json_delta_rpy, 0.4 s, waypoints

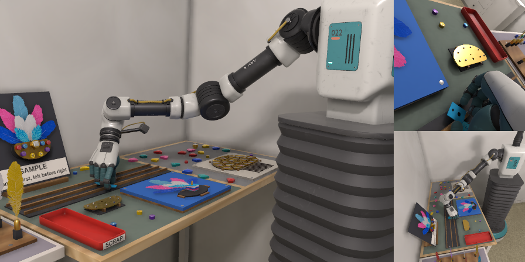R 449 -488 7, 0 0 -100, 58 81 0, 15, tips 17 26 106, 17 68 108, 7 44 74, -10 40 66, -21 39 59. Base. Camera 883 578 391, -56 -81 -18, -82 56 4

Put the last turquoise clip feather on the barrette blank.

{"arm": {"position": {"x": -0.5, "y": 0.5, "z": -1.4}, "rotation": {"roll": 0.1, "pitch": 0.0, "yaw": 0.0}, "grip": 0.06, "thumb": {"thumb_x": 1.1, "thumb_y": 4.9, "thumb_z": 1.0}, "index": {"index_x": 0.9, "index_y": -9.1, "index_z": 0.1}, "middle": {"middle_x": 0.0, "middle_y": 0.0, "middle_z": 0.1}, "ring": {"ring_x": -0.1, "ring_y": 0.5, "ring_z": -0.5}, "little": {"little_x": -0.3, "little_y": 0.1, "little_z": -0.6}}, "base": {"forward": 0.0, "left": 0.1, "turn_left": 0.0}}
